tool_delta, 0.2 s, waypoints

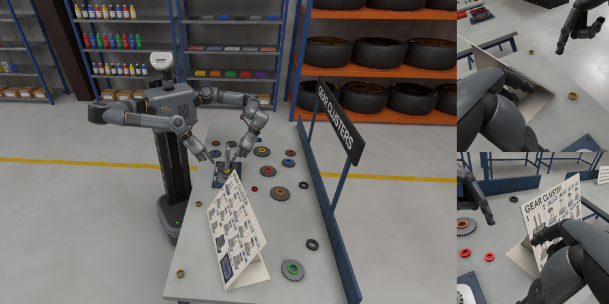R -118 755 1014, 30 92 26, 54 6 -84, 69, tips 17 -12 122, 29 104 124, 6 44 75, -13 40 66. L 47 773 1063, -40 90 15, 23 -5 97, 70, tips 16 12 122, 29 -105 124, 6 -44 74, -13 -40 67. Base. Camera 1881, 0 58 81, 100 0 0

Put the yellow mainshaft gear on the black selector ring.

R500500501500500499501t500500500i500500500m500500500r500500500 L500501501500500500501t500500500i500500500m500500500r500500499 B497500512
